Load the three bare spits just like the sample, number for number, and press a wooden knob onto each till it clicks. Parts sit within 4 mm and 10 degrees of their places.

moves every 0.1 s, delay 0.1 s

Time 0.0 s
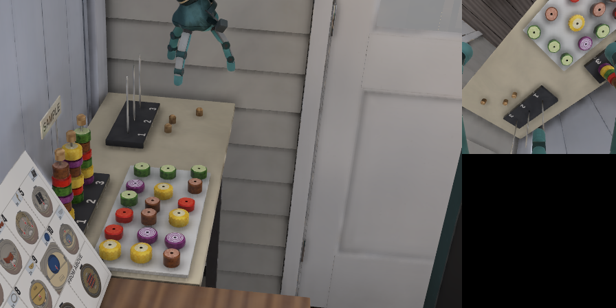C529 R485650620500600500401500483148t500416653i573542653m427542653e528571599

hold
R498503496500496500500t500506500i495497500m505497500
R494507490500489500500t500512500i490494500m510494500
R492512484500483500500t500511500i490494500m510494500
R490515480500481500500t500509500i491495500m509495500
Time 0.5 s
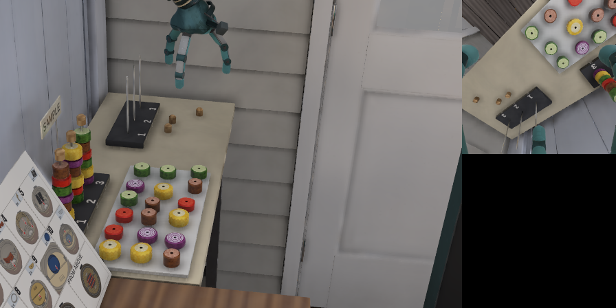C529 R484653616500600500405500470130t500426653i564537653m436537653e528575596

R490515479500480500500t500506500i491495500m509495500
R491516479500480500500t500505500i491495500m509495500
R492515479500481500500t500505500i491495500m509495500e505527481
R493516480501481500500t500507500i491495500m509495500e508533481
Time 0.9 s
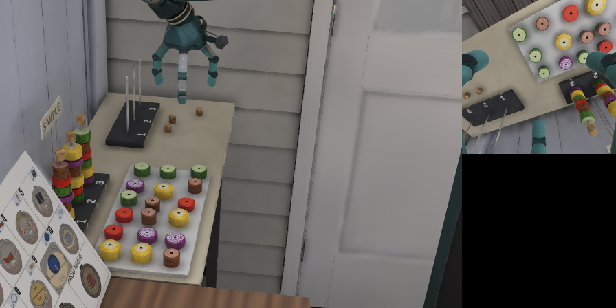C529 R480659608500600500417500444110t500434653i553531653m447531653e528584588

R495516480501481500500t500508500i491495500m509495500e510532482
R496514480500481501500t500508500i490494500m510494500e508528483
R497514480500481501500t500508500i490494500m510494500e510527484
R498514481500481500500t500508500i490494500m510494500e512524485
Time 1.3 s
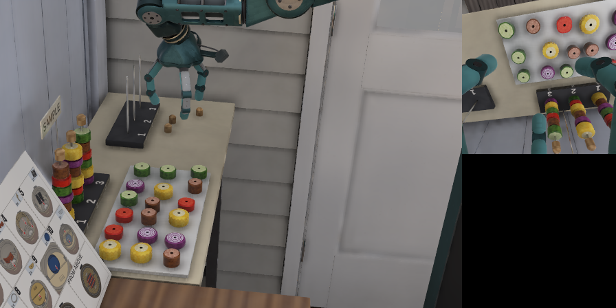C529 R478665599500600500436500423086t500443653i542524653m458524653e532596581

R500514482500480500500t500508500i490495500m510494500
R501514483500480500500t500508500i495497500m505497500
R501513483500481500500t500511500i496498500m504498500
R502513483500481500500t500504499i498499499m502499499
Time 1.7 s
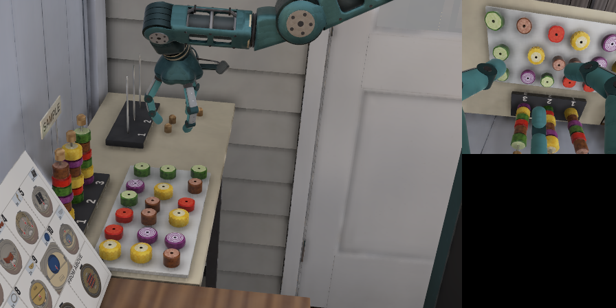C529 R479671592500600500460500408066t500454653i534520653m466520653e537606575

R503512484500481500500t500503499i493496498m507496498
R504512485500481500500t500503500i499500500m501500500
R503511486500481501500t500505500
R503511486500481501500
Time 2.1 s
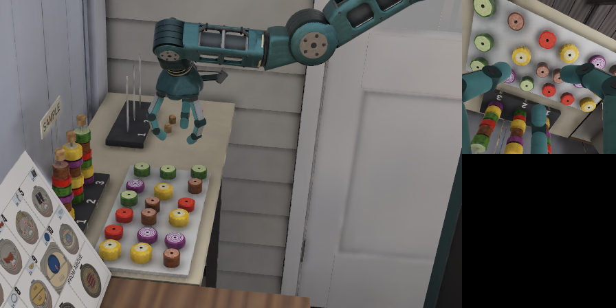C529 R480676586500600500487500401059t500459652i531518652m469518652e544615571

R503511487500481500500i498499499m502499499
R503510487500481500500t500502500i501500500m499500500
R502510488500481500500
R502510488500481500500
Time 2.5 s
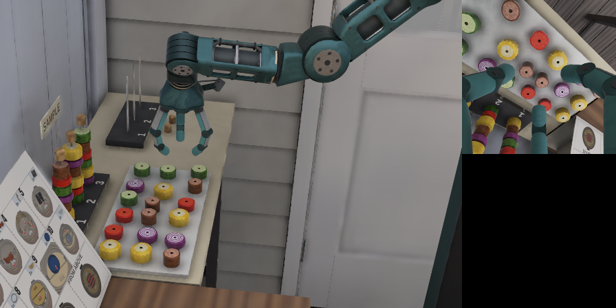C529 R481680580500600500515500401058t500462652i532518652m468518652e549621569

R502509488500481500500
R501509489500480500500
R500509489499481501500
R500509489499481500500
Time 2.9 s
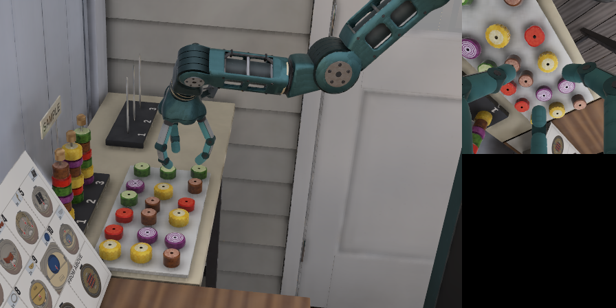C529 R482684575500600500542500409058t500462652i533519653m468519653e555626568

R499508490500481500500
R497508491500482500500
R498506493500487501500
hold
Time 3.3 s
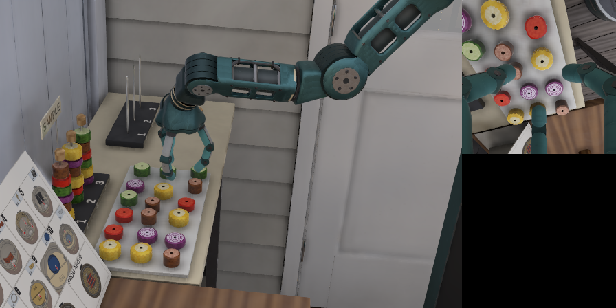C529 R481687572500600500563500422058t500462652i533519653m467519653e557628567

hold
R499499500500500500500
hold
hold
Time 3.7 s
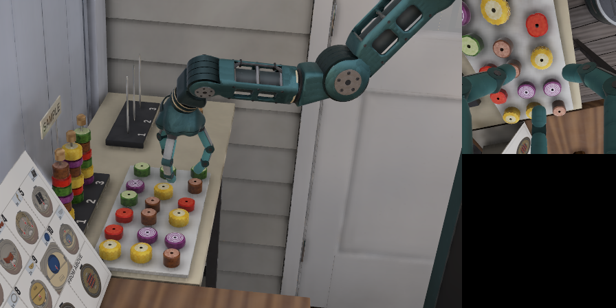C529 R481687571500600500563500423058t500462652i533519653m467519653e558628567

hold
R501500499 B500500499
B500500497
R500500498500499500500 B500500495
R500500498 B500500494
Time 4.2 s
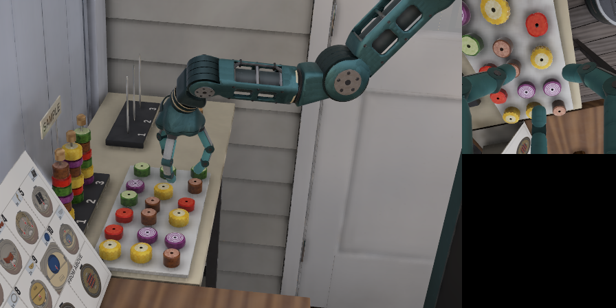C529 R481687572500600500563500422058t500462652i533519653m467519653e558628568

R500500496 B500500493
R500500495500499500500 B500500492
R500500493 B500500490
R500500492500498500500 B500500489
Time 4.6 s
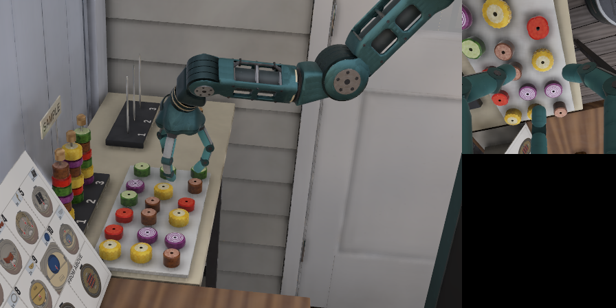C529 R481687573500600500563500422058t500462652i533519653m467519653e558628568

R500500491500498500500 B500500487
R500500489500498500500 B500500486
R500500488500498500500 B500500485
R501500486500497500500 B500500485
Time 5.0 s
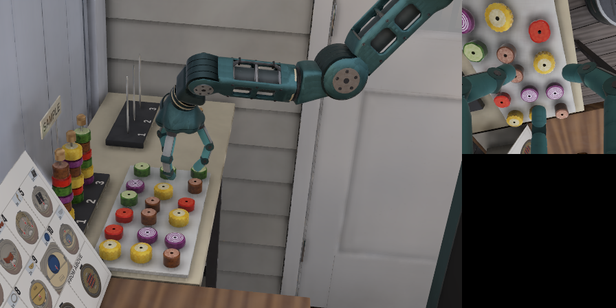C529 R481687575500600501562500421058t500462652i533519653m467519653e557628569

R501500485499497500500 B500500484
R501500484499497500500 B500500482
R500499483500497500500 B500500481
R500500483500497500500 B500500480
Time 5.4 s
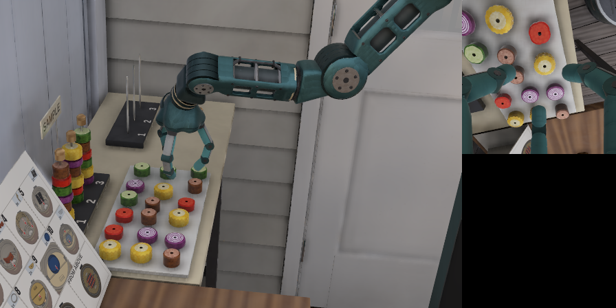C529 R481687575500600500562500421058t500462652i533519653m467519653e557628570

R500500482500496500500 B500500480
R500500480500496500500 B500500479
R501500479500496500500 B500500478
R501500479500496500500 B500500477
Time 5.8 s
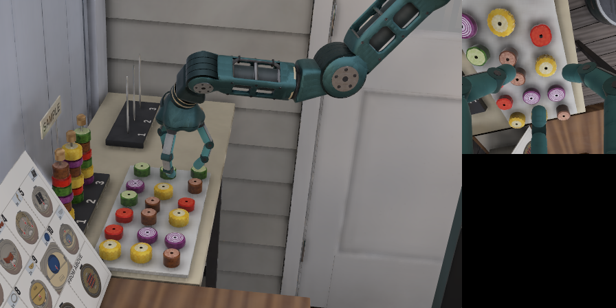C529 R481687576500600500561500421058t500462652i533519653m467519653e557628571

R501500478500496500500 B500500476
R500500477500496500500 B500500476
R500500476500495500500 B500500475
R500500476500495500500 B500500475
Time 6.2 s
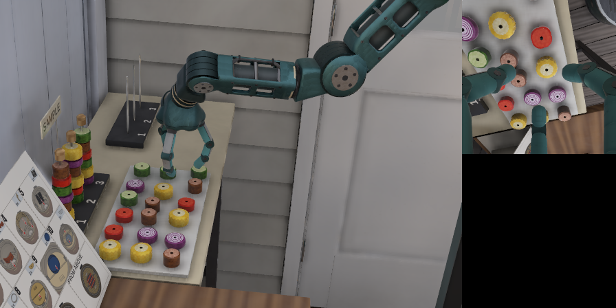C529 R481687577500600501560501420058t500462652i533519653m467519653e557628572

R500500475499495500500 B500500475
R501500474499495500500 B500500475
R501500474500495500500 B500500474
R501500474500495500500 B500500474
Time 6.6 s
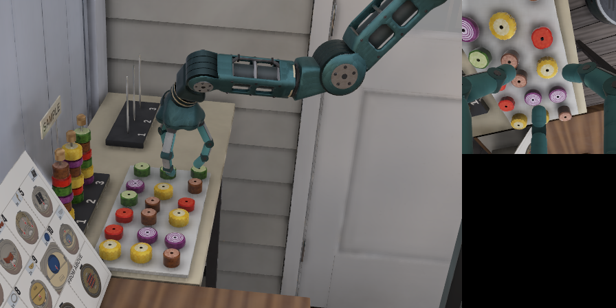C529 R481687578500600500560500420058t500462652i533519653m467519653e557628573

R500500475500495500500 B500500474
R500500474500495500500 B500500474
R500500473500495500500 B500500474
R500500474499495500500 B500500474
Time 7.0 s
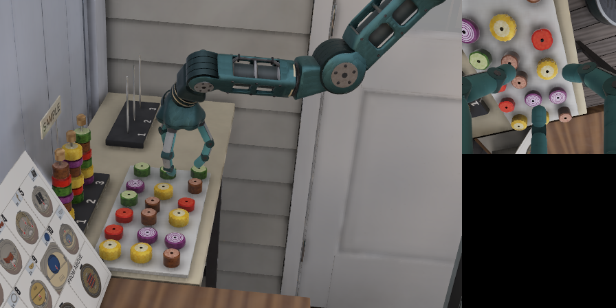C529 R481687578500600501560501420058t500462652i533519653m467519653e557627574

R500500474499495500500 B500500475
R500500474500495500500 B500500475
R500499474500495500500 B500500475
R500499474500495500500 B500500476
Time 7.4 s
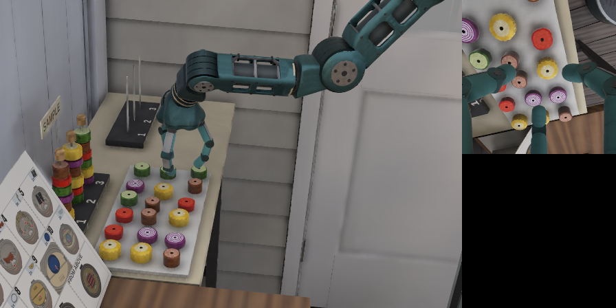C529 R481688578500600500560500420058t500462652i533519653m467519653e557627575

R500500474500495500500 B500500476
R500500475500495500500 B500500477
R500500476500495500500 B500500477
R501500477500495500500 B500500479
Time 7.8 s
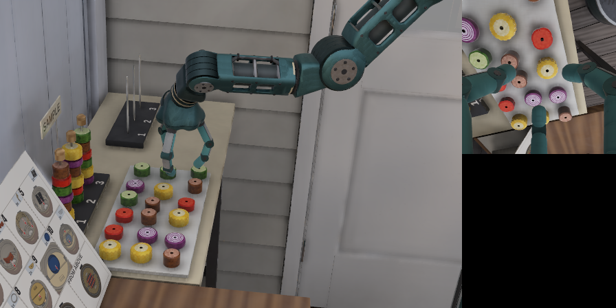C529 R481687578500600500560501420058t500462652i533519653m467519653e556626575

R501500477500496500500 B500500480
R501500478499496500500 B500500480
R500500479499496500500 B500500481
R500500481500496500500 B500500482
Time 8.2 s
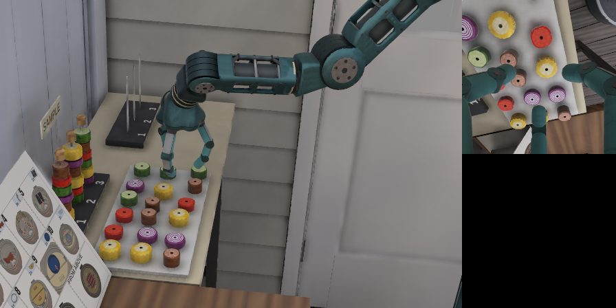C529 R481687577500600500561500420058t500462652i533519653m467519653e557626576

R500500480500496500500 B500500483
R500500481500496500500 B500500484
R500500482500497500500 B500500485
R500500484500497500500 B500500487
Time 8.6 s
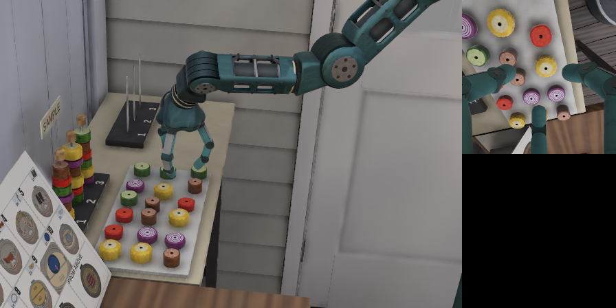C529 R481687576500600500561500421058t500462652i533519653m467519653e556625576

R500499485500497500500 B500500488
R500499486500497500500 B500500489
R500500487500498500500 B500500490
R501501489500498500500 B500500491
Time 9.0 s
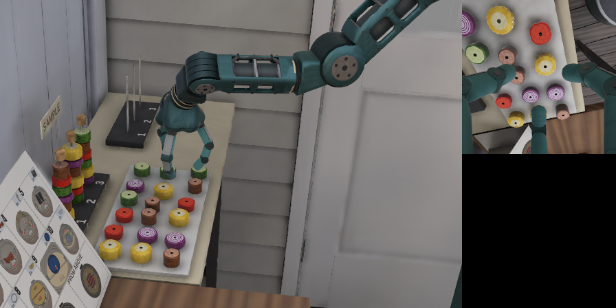C529 R481687575500600500562501421058t500462652i533519653m467519653e556624575

R501500490500498500500 B500500493
R501500491499498500500 B500500494
R500500492 B500500496
R500500494500499500500 B500500497
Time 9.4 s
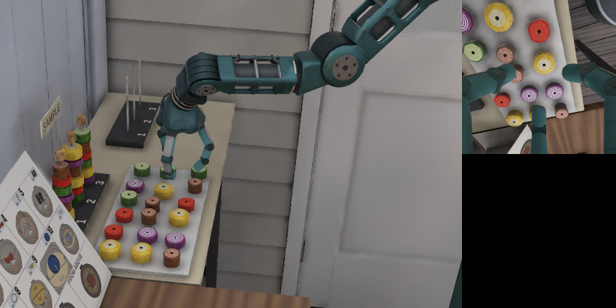C529 R481687574500600500562500422058t500462652i533519653m467519653e556624575

R500500495
R500500495500499500500
R501500494500499500500 B501500500
R502500495500499500500 B502500500
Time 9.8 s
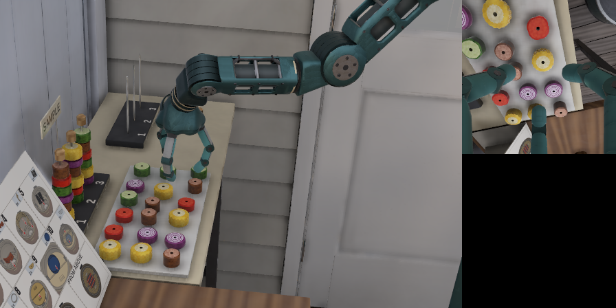C529 R481687572500600500563500422058t500462652i533519653m467519653e556624574

R503500497 B503500500
R504500498 B504500500
R505500497 B506500500
R505500497 B507500500
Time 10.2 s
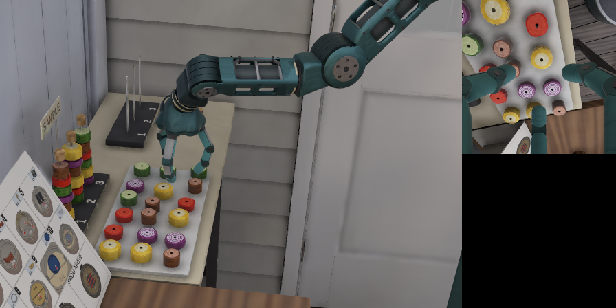C529 R482687571500600500563500423058t500462652i533519653m467519653e556625575

R506500496 B508500500
R507500496 B508500500
R509500495 B509500500
R509500495 B510500500
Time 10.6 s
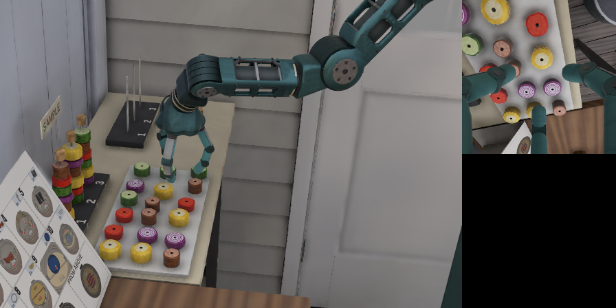C529 R481687571500600500563500423058t500462652i533519653m467519653e556628576

R510500494 B512500500
R510500494 B513500500
R510500493 B513500500
R511501493 B513500500
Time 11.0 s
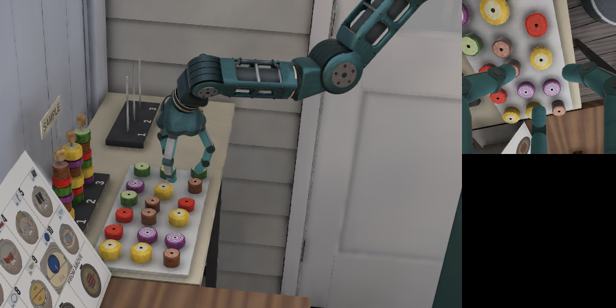C529 R481687571499600500563500423058t500462652i533519653m467519653e555630578

R513500492 B514500500
R513499492 B515500500
R514500492 B516500500
R513501492 B516500500
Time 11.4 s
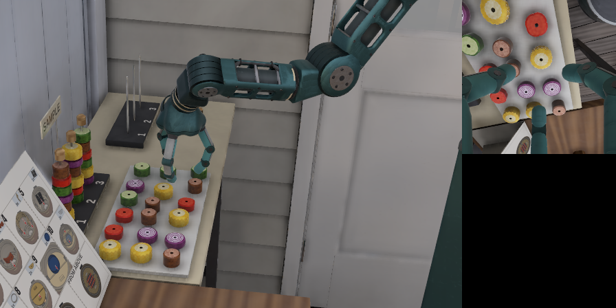C529 R482687571499600500563501423058t500462652i533519653m467519653e555633581

R514501492 B517500500
R514500491 B517500500
R515500491 B517500500
R515500491 B517500500
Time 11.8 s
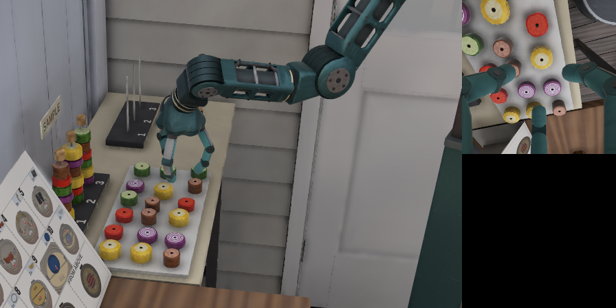C529 R481687571500600500563500423058t500462652i533519653m467519653e553635584

R516500491 B518500500
R515500491 B518500500
R515500491 B518500500
R515500491 B518500500
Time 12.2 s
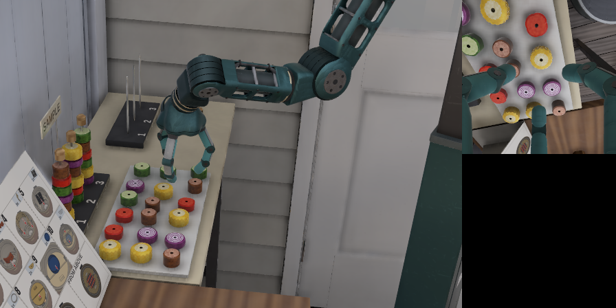C529 R482687571500600500563500423058t500462652i533519653m467519653e552637587

R515500490 B518500500
R515500490 B518500500
R515500491 B517500500
R514500491 B517500500
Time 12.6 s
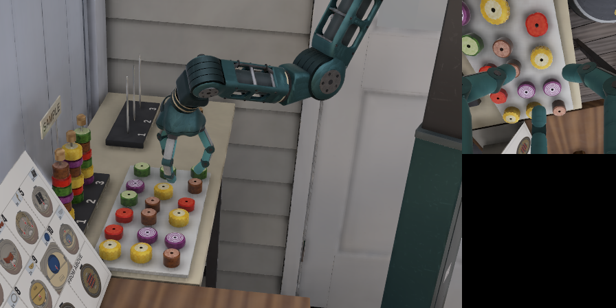C529 R481687571499600500563500423058t500462652i533519653m467519653e549639591

R515500491 B517500500
R514500492 B517500500
R513500492 B516500500
R513500493 B515500500
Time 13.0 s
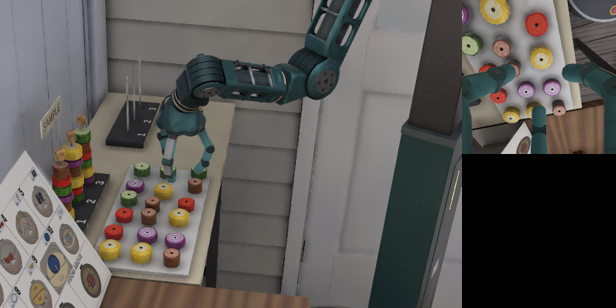C529 R481687571500600500563500423058t500462652i533519653m467519653e547640594

R513500492 B514500500
R512500493 B514500500
R511500493 B513500500
R510500494 B512500500
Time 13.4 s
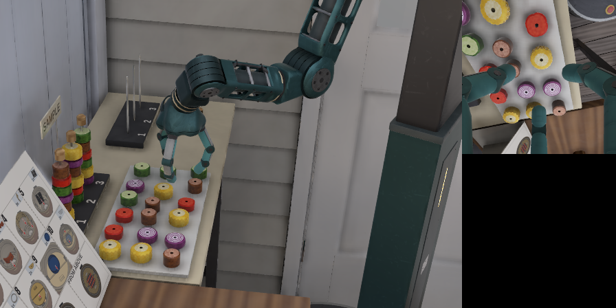C529 R481687571499600500563501423058t500462652i533519653m467519653e545641597

R510500494 B512500500
R510500494 B511500500
R508500495 B510500500
R507500495 B508500500
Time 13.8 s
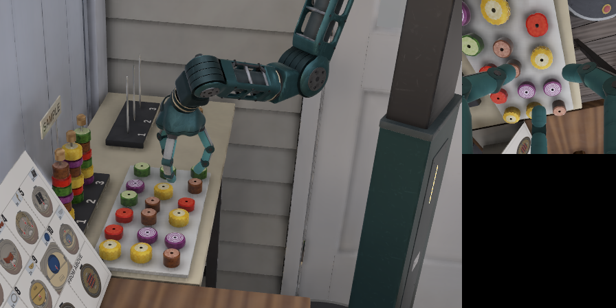C529 R481687571500600500563500423058t500462652i533519653m467519653e543642599

R507500496 B508500500
R506500497 B507500500
R505500497 B506500500
R504500497 B504500500
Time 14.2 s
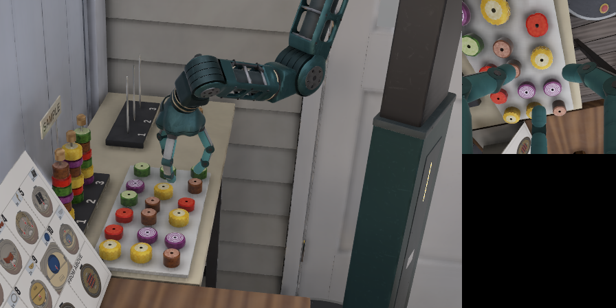C529 R481687572500600500563500423058t500462652i533519653m467519653e541642601

R503500498 B503500500
R502499499 B502500500
hold
R501500500
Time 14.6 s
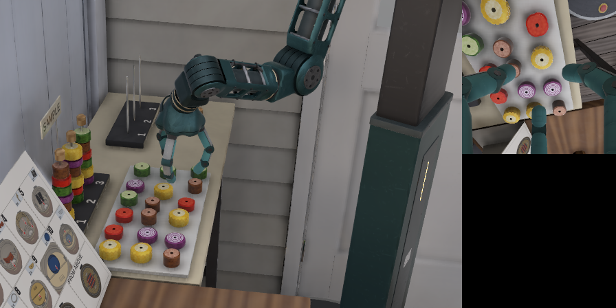C529 R481687571500600500563500423058t500462652i533519653m467519653e541642601

hold
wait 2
R500502500
R500508500e500509500
R500517500e500518500
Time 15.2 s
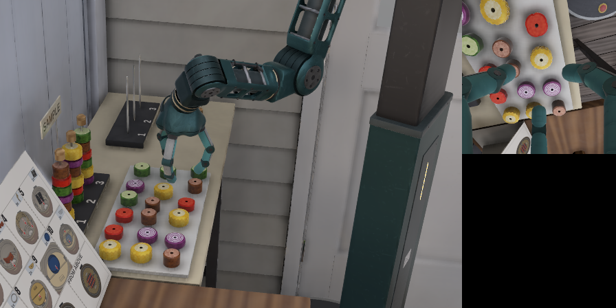C529 R481688571500600500563500423058t500462652i533519653m467519653e541643601

R500524500e500523500
R500527500e501522501
R500525500e501521501
R500522500e500521500
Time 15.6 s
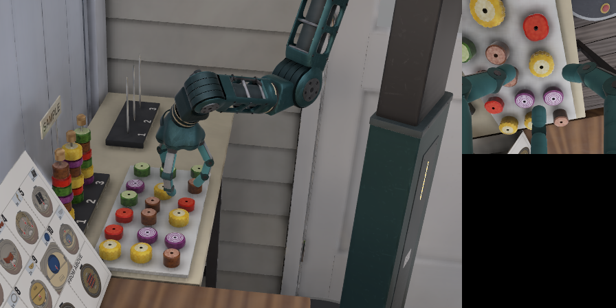C529 R482698571500600500563500423058t500462652i533519653m467519653e541652601

R500518500e500521500
R500513500e499520499
hold
hold
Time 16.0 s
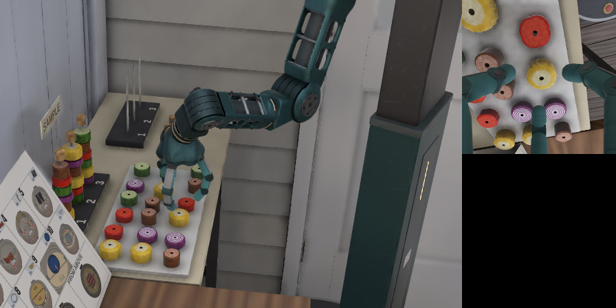C529 R482705571500600500563500423058t500462652i533519653m467519653e541660601

hold
hold
hold
R500508498t500504500i496498500m504498500
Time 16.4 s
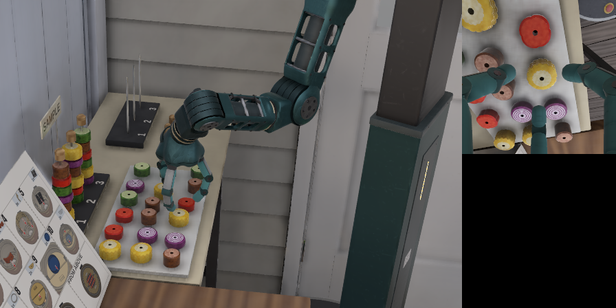C529 R481705571500600500563500423058t500462652i533519653m467519653e541660601

R501515496t500505500
R501520495i495497500m505497500
R501521496t500505500i495497500m505497500
R500517498t500505500
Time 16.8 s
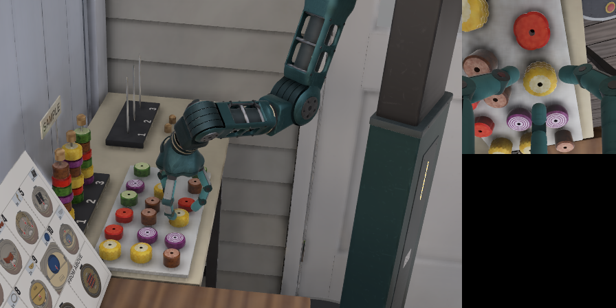C529 R482712570500600500563500423047t500468652i528516653m472516653e541660601

R500512499t500505500i495497500m505497500
R500506500t500505500i495497500m505497500
Rt500505500m505497500
Rt500502500i497498499m503498499
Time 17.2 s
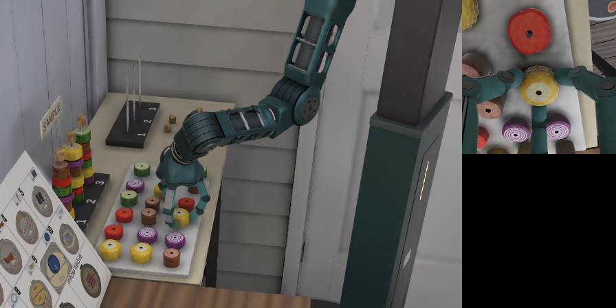C529 R482715569500600500563500423038t500472653i524514653m476514653e541660601

Rt500505498i493496497m507496497
Rm508496496
hold
R500498500
R499487500
R498474502
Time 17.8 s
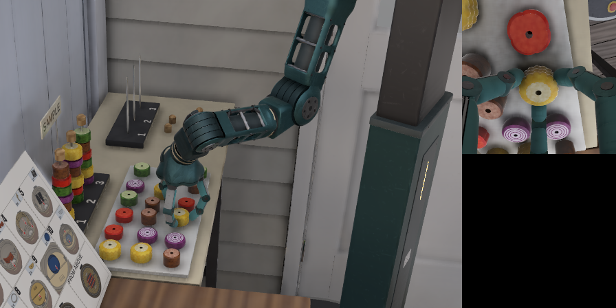C529 R482715570500600500563500423037t500473653i523513653m477513652e541660601

R495463511
R491458522500500499500
R486461535
R483467543
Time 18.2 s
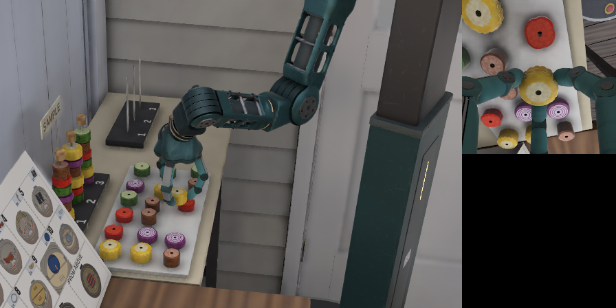C529 R479699575500600500563500423037t500473653i523513653m477513652e539659602

R482473548
R480476550
R479479550500499500500
R480480551i494496497m506496498
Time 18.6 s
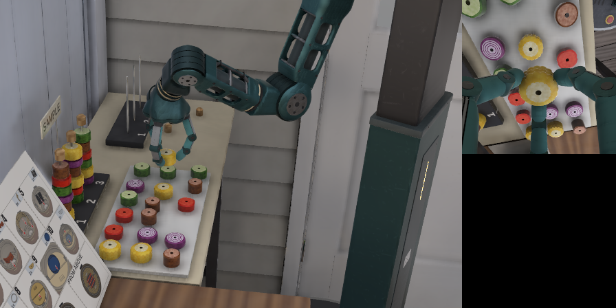C529 R471688596501600499563499423037t500473653i523513653m477513652e535659608

R480482551
R479483552501500501500
R479485553
R479485553
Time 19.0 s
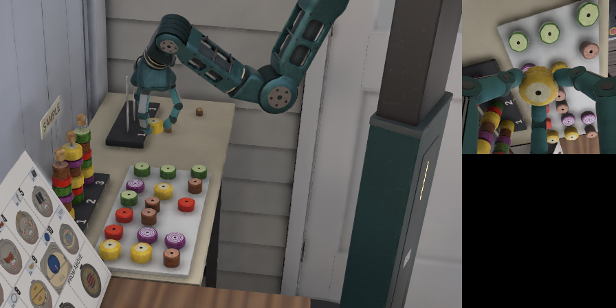C529 R462681617500600499564499423037t500473653i523513652m476514652e527657614

R480486552501499500500
R480487553
R480488553
R480489553
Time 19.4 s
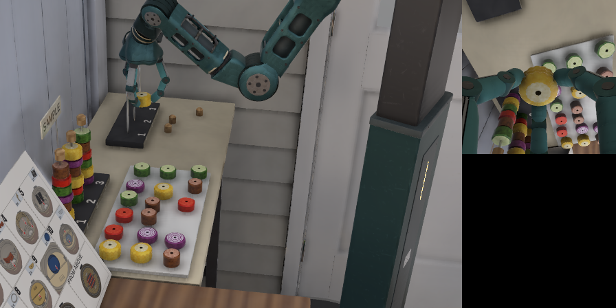C529 R453675639501600500565499424037t500473653i523513652m476514652e518652623

R480491553
R481492552500499501500
R485495543
R489498531
